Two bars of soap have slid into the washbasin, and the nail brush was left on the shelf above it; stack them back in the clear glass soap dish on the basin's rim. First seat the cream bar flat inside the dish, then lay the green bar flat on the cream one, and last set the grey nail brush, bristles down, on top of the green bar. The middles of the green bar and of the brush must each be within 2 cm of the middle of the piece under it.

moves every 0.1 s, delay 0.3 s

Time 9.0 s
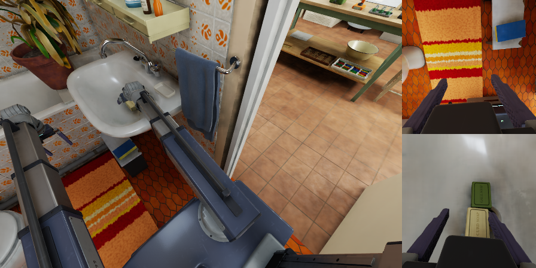C554 R396655425448569551575507566072e444612373 L327675358500600500574500567080e344612339

R506508504496500496500
R511515508492499492500
R510519508490499491500
R506518505489499490500
R503515502491499491500
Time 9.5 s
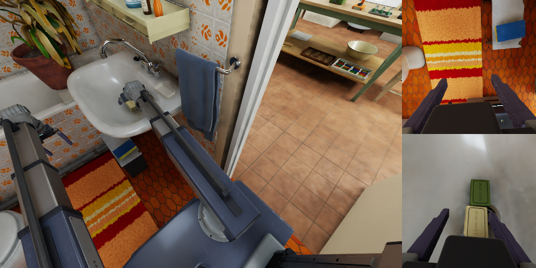C554 R398658426452574547575507566072e443612376 L327675358500600500574500567080e344612339

R503512500492499493500
R502506499495500496500
hold
hold
R500499500500500500460
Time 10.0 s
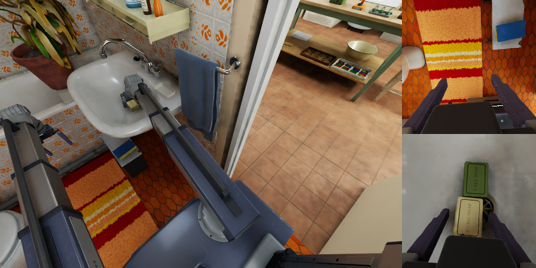C554 R400666428461585535575507566072e439612385 L327675358500600500574500567080e344612339

R500499500500500500460
R500498500500500500460
R501498499
hold
hold
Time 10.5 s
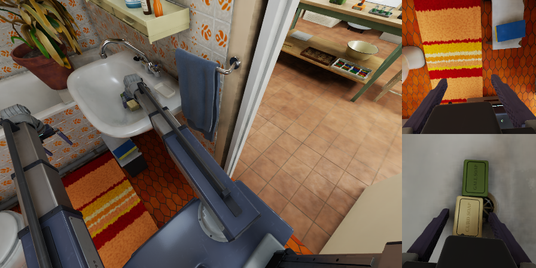C554 R400666428462586534575507566072e439612386 L327675358500600500574500567080e344612339

hold
R500499500500500500460
R500499500500500500460
R500499500500500500460
R500499500501500500490
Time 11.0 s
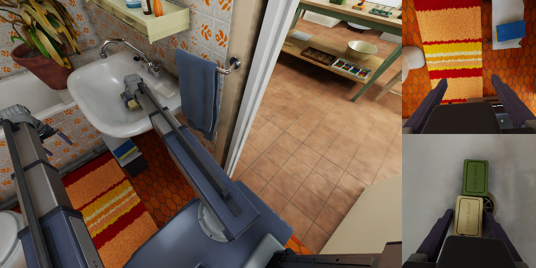C554 R400666428462586535575507566050e439612385 L327675358500600500574500567080e344612339

R500499500501500500490
R500499499500500500490
hold
hold
hold
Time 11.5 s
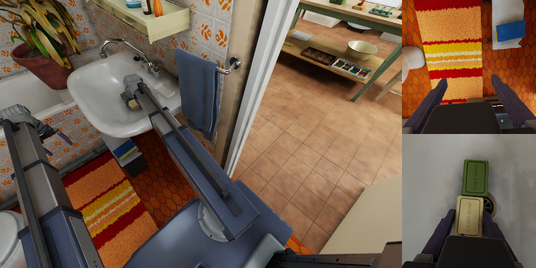C554 R400666428462586535575507566049e439612385 L327675358500600500574500567080e344612339

hold
R504496499502504501500
R508494499503509502500
R511494498503512502500
R512497498501514501500
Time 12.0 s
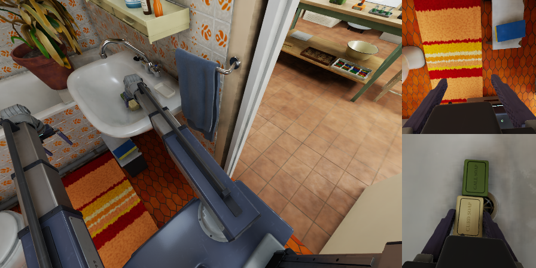C554 R401666428462585536576507565049e439612384 L327675358500600500574500567080e344612339

R512499498499513500500
R510501499498511499519
R507501499499507499500
hold
hold
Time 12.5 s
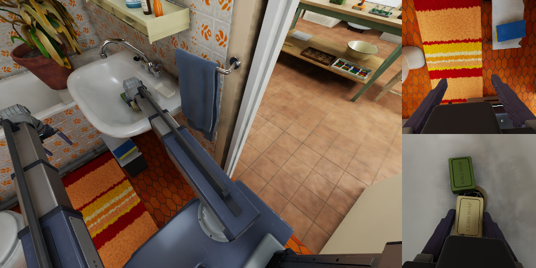C554 R406665427470584544588507547049e440612379 L327675358500600500574500567080e344612339

hold
hold
hold
hold
R500490500507501504500
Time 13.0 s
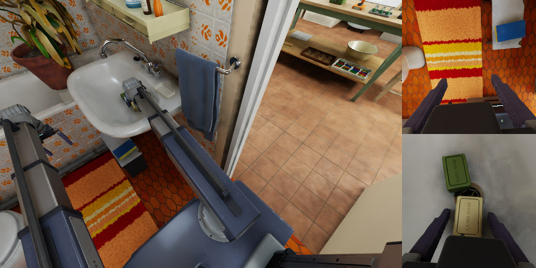C554 R407665427471585545589507545068e440612379 L327675358500600500574500567080e344612339

R499481501512503506500
R496481505512509505500
R492488512507515503500
R489495517503519500500
R489499517501520499512
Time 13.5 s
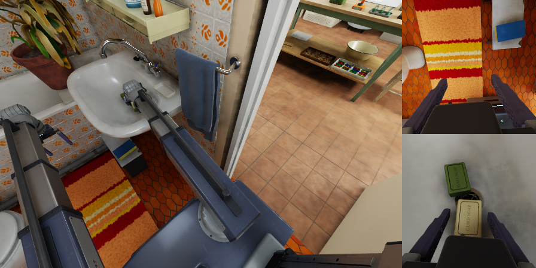C554 R406660428470577556591506541068e441612373 L327675358500600500574500567080e344612339

R491499516500520498500
R492498515501521499500
R493497513501521499500
R494496512502521499500
R496496510502521499500
